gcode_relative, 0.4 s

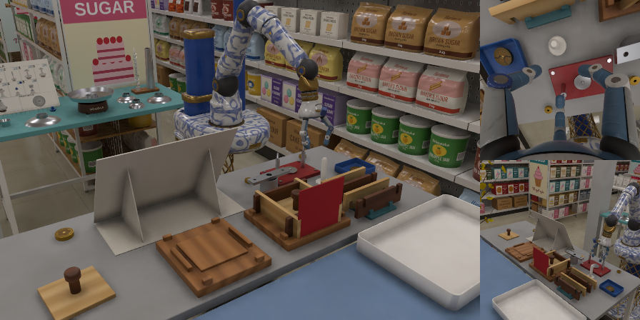R 564 48 135, 24 -2 -97, -67 -73 -15, 65, tips 0 -41 146, 35 20 146, -35 20 146. Base. Camera 1604 -944 700, -76 50 -41, 55 83 -1

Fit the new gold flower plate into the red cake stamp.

G91 G1 X-42.7 Y-98.3 Z15.9 A0.1 B-6.0 C-8.1 S65.4
